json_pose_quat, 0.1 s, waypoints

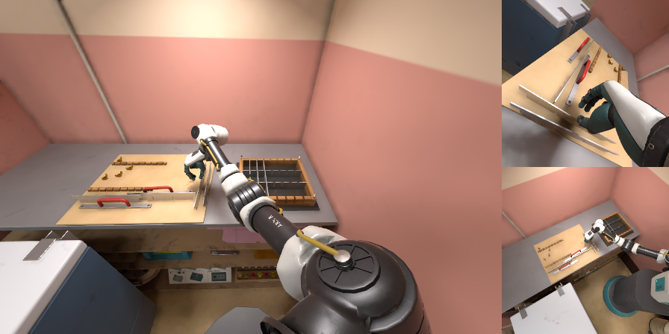R 637 -322 90, 0 0 -100, 68 73 0, 13, tips 15 33 124, 24 61 125, 6 61 126, -10 40 66, -22 39 59. Base. Head -45 38. Camera 68 -66 630, 53 -56 -64, -71 -70 2
{"arm": {"position": [0.637, -0.322, 0.090], "rotation": [0.002, -0.367, -0.930, 0.002], "gripper": 0.013, "thumb": [0.015, 0.033, 0.124], "index": [0.024, 0.061, 0.125], "middle": [0.006, 0.061, 0.126], "ring": [-0.010, 0.040, 0.066], "little": [-0.022, 0.039, 0.059]}, "base": [0.000, 0.000, 0.000], "head": [-0.794, 0.665]}

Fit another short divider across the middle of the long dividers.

{"arm": {"position": [0.636, -0.325, 0.082], "rotation": [0.001, -0.368, -0.930, -0.004], "gripper": 0.014, "index": [0.024, 0.061, 0.126], "middle": [0.006, 0.062, 0.126], "little": [-0.021, 0.039, 0.059]}, "base": [0.000, 0.000, -0.001], "head": [-0.787, 0.668]}
